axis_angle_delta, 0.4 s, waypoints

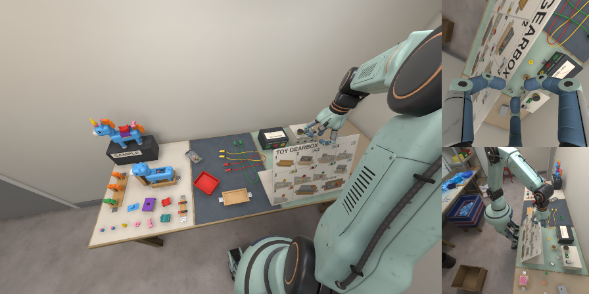R 391 -292 272, 0 0 -100, 100 4 0, 33, tips 0 -26 132, 21 12 131, -21 12 132. Base. Camera 44 196 748, 61 -11 -78, -18 -98 0

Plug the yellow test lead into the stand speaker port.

position: -2.6 -0.4 -4.1; rotation: 0.71 -0.12 -0.69 0.7; gripper: 3.6; thumb: 0.0 0.0 0.0; index: 0.2 0.1 0.2; middle: -0.2 0.1 0.1
base: 0.0 0.0 0.0
